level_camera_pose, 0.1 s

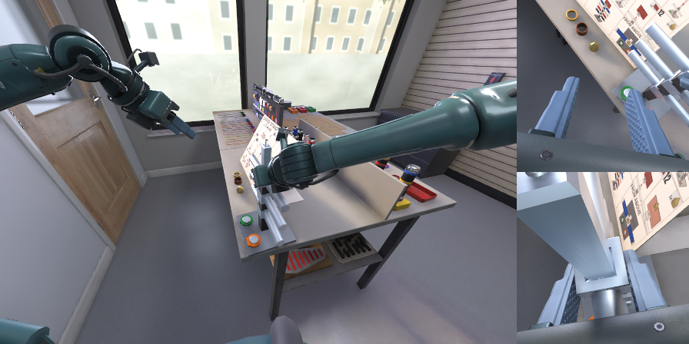R 21 295 406, -24 66 71, 95 0 32, 40. L -191 158 421, 34 77 54, 84 0 -54, 46. Base. Head 7 34. Camera 527, 0 56 83, 100 0 0
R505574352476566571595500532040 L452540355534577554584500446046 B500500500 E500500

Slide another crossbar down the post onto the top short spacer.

R505575351476567570595500532030
